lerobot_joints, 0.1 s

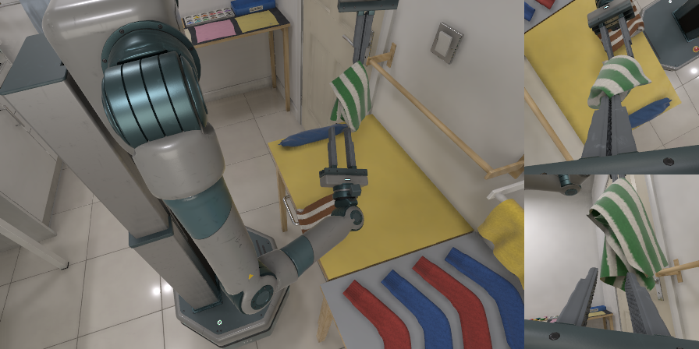R joints 1 17 -24 86 143 -60 -103, 493 -18 1028, 29 86 43, 95 -20 -26, 40. L joints 104 25 -100 105 106 -77 -36, 551 36 1222, -6 -12 -99, -92 40 0, 2. Torso joints 906. Base. Camera 132 -585 1641, 12 63 -77, 95 -30 -9
{"right_j1.pos": 1.0, "right_j2.pos": 16.8, "right_j3.pos": -23.7, "right_j4.pos": 85.9, "right_j5.pos": 143.0, "right_j6.pos": -59.6, "right_j7.pos": -103.1, "right_grip.pos": 31, "left_j1.pos": 104.2, "left_j2.pos": 24.8, "left_j3.pos": -100.0, "left_j4.pos": 105.0, "left_j5.pos": 106.0, "left_j6.pos": -76.7, "left_j7.pos": -36.0, "left_grip.pos": 2, "t1.pos": 906.0, "forward.pos": 0.0, "left.pos": 0.0, "turn_left.pos": 0.0}

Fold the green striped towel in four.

{"right_j1.pos": 1.0, "right_j2.pos": 16.2, "right_j3.pos": -24.0, "right_j4.pos": 85.8, "right_j5.pos": 142.5, "right_j6.pos": -59.2, "right_j7.pos": -103.3, "right_grip.pos": 31, "left_j1.pos": 104.2, "left_j2.pos": 24.8, "left_j3.pos": -100.0, "left_j4.pos": 105.0, "left_j5.pos": 106.0, "left_j6.pos": -76.7, "left_j7.pos": -36.0, "left_grip.pos": 3, "t1.pos": 906.0, "forward.pos": 0.0, "left.pos": 0.0, "turn_left.pos": 0.0}
